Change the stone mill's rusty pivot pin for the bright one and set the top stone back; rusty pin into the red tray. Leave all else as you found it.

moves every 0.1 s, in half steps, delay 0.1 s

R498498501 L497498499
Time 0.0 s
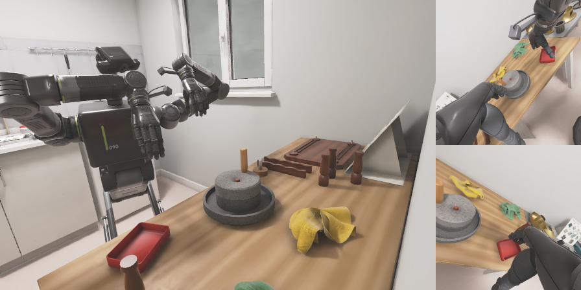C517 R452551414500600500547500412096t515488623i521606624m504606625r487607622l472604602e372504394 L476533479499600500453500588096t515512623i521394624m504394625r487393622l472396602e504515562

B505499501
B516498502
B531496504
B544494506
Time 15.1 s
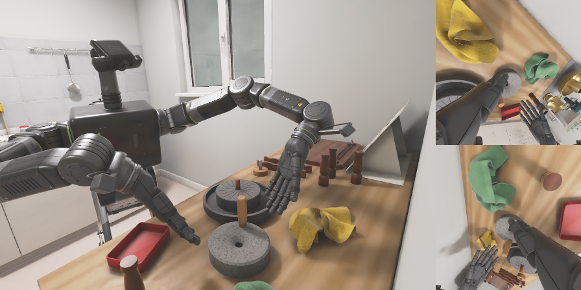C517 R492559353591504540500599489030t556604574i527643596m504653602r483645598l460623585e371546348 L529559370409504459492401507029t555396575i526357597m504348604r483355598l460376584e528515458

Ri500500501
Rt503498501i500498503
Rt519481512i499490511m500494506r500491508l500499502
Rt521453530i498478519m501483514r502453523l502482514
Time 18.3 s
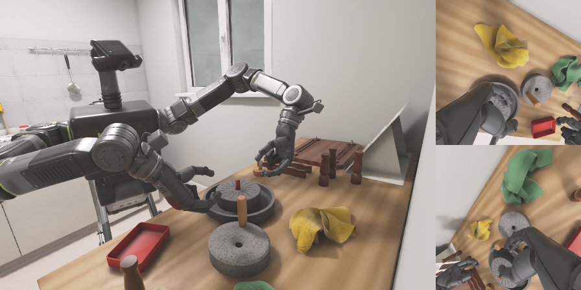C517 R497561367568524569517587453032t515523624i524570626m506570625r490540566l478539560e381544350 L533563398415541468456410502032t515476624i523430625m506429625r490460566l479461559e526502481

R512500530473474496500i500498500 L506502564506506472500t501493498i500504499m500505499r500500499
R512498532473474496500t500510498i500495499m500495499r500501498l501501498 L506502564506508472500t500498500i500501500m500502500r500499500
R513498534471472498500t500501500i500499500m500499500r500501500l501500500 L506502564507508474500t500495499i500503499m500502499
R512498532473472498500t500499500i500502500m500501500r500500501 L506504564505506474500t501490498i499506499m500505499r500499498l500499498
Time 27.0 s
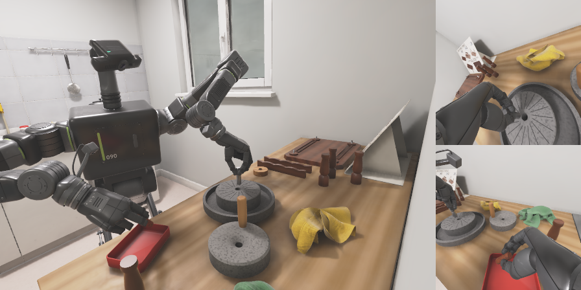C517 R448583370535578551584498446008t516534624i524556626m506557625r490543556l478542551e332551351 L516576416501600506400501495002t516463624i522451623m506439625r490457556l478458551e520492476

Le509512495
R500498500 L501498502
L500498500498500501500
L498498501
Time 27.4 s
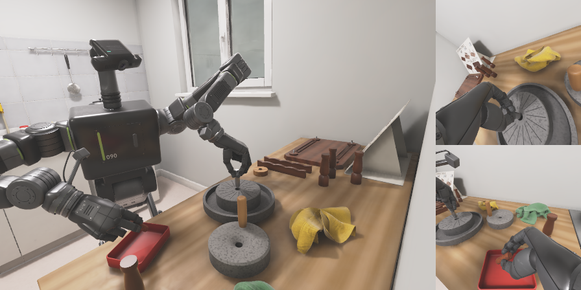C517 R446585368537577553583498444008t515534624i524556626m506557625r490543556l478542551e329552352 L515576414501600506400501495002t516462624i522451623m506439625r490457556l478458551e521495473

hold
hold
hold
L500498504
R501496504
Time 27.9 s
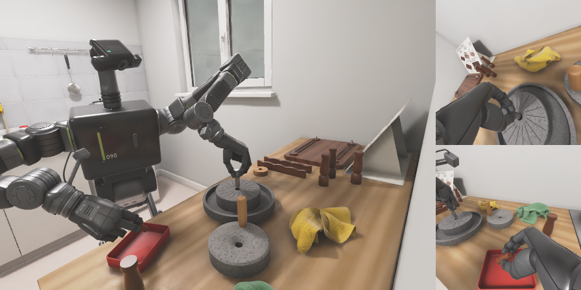C517 R446585368537577553583499444008t515534624i524556626m506557625r490543556l478542551e329552352 L515576414501600506400501495002t516462624i522451623m506439625r490457556l478458551e521495473

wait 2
R498498501
hold
R498500501 Lm499511495
R501516502 L499504503
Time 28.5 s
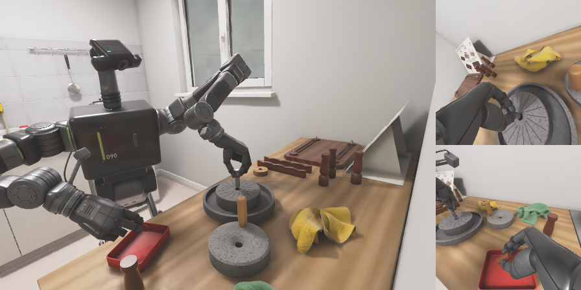C517 R446585368536577553583499444008t515534624i524556626m506557625r490543556l478542551e329552352 L515576414501600506400501495002t516462624i522451623m506439625r490457556l478458551e521495474

R501532502 L499512503
R503540501 L499520503e507516491
R503536501 L498524501e513524489
R501524502 L499528503e517532489
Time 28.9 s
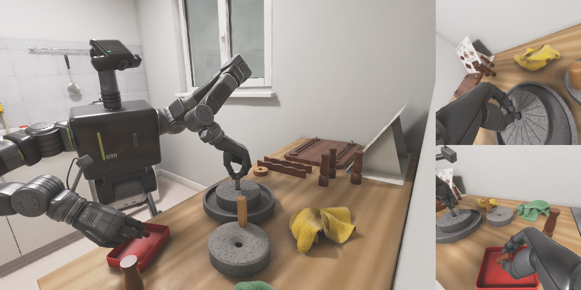C517 R447590368537577553583499444008t515534624i524556626m506557625r490543556l478542551e330555352 L515579414501600506400501495002t516462624i522451623m505440625r490457556l478458551e522496473

L501528502e515528490
L499520503
hold
hold
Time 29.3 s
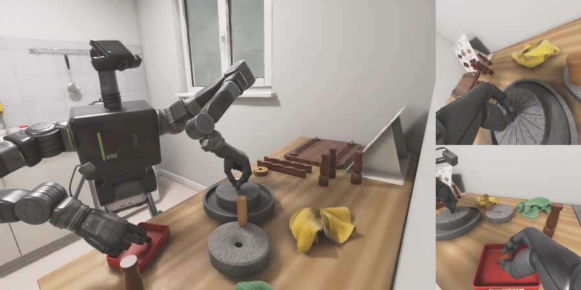C517 R447594368536577553583499444008t515534624i524556626m506557625r490543556l478542551e330556353 L515585414501600506400501495002t516462624i522451623m505440625r490457556l478458551e525501471

hold
hold
Rt500507498i499497499m500497499 Lt498495499i500501500m500506498
Rt500499500i500499500m500499500 Lt500501500i500501500m500501500
Ri500501500m500501500 Li500499500m500499500
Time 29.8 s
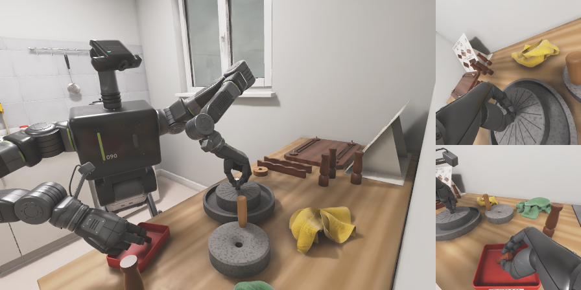C517 R447594368536577553583499444008t515534624i523556626m506557625r490543556l478542551e330556353 L515585414501600506400501495003t516463624i522451624m505440626r490457556l478458551e525501471

Rt500499500i500502500m500502500 Lt500501500i500498500m500498500
Rt500499500i500503500m500503500 Lt500501500i500497500m500498500
Rt500498500i500503500m500503500 Lt500503500i500496500m500497500
Rt500492500i500510500m500509500r500498503l501498502 Lt499509499i501487501m500492499r500500503l501502502
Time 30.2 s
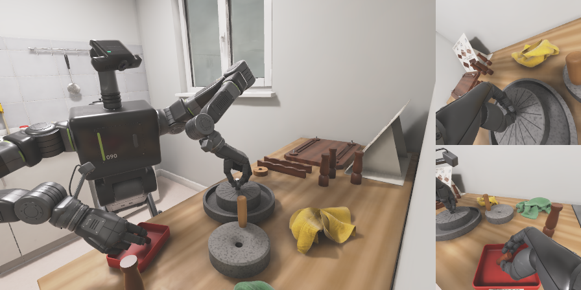C517 R447594368537577553583499444013t515531624i524559626m506559626r490543556l478542551e330556353 L515585414501600506400501495006t516465624i522449623m506437626r490457556l478458551e525501471

Rt500493500r500497504l500499503 Lt499509500i501485502r500501504l500501503
Rt500496500r500498507l501498506 Lm501497500r500502507l500502505
Rl500500504 Li501494500m501501500
Rt500501500r500499503l500500502 Li500498500r500499503
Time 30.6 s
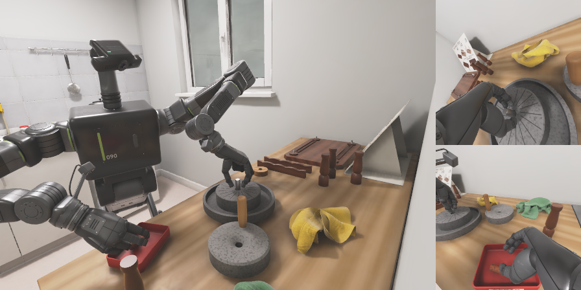C517 R447594368537577553583499444028t515525624i524568626m506568626r490540561l478540555e330556353 L515585414501600506400501495026t515473624i523435625m506430625r490459561l478460555e525501471

Rr500500502l500500502 Li500499500r500500502l501500502
R499488503497500503500r500500502 L499486503498500501500r500500502
R501472502488500509500 L499462503496500500500l500500502
R501450504482500514500r500500501l501500501 L499446503492500501500r500501501
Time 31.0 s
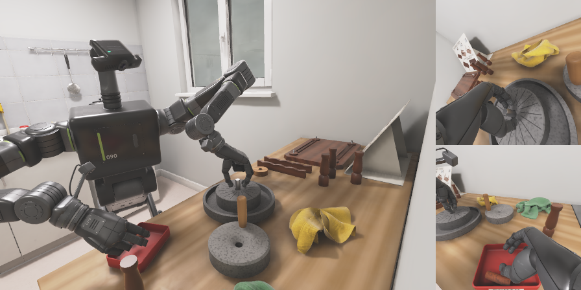C517 R447593368536577552583499444028t515525624i524568626m506568626r490540565l478540558e330556352 L515584414501600505400501495028t515475624i523432625m507431625r490459565l479461558e525501471

R500438506477500518500r500500501 L499448503492500501500r500501501l500500501
R502438506475500518500 L501462504
R502452506480498514500l500499501 L501478502498500501500
R501468502487498510500
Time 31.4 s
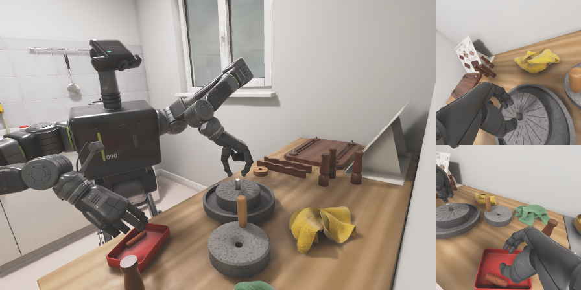C517 R447583369527588539583500444028t515526624i524568626m506568626r490540566l479540559e336547350 L515574414500600501400500495028t515475624i523432625m507432625r490460566l478461559e524498478

R499484503
hold
hold
hold
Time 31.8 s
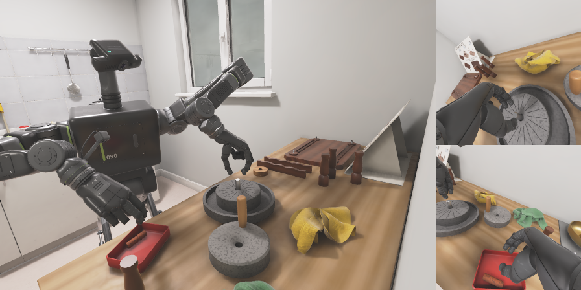C517 R447579369523591534584500445028t515526624i524568626m506568626r490540566l478539560e338544349 L515573414500600500400500495028t515475624i523432625m507432625r490460566l478461559e524498478

Rt504502501i500504500m500501500
Rt529515497i501518501m500512503r500500505l501500501
Rt547534485i503548491m500544502r499509535l500500514
Rt545551468i502560479m499562492r494552553l492522540
Rt518557458i501547475m498565474r493596528l483564536
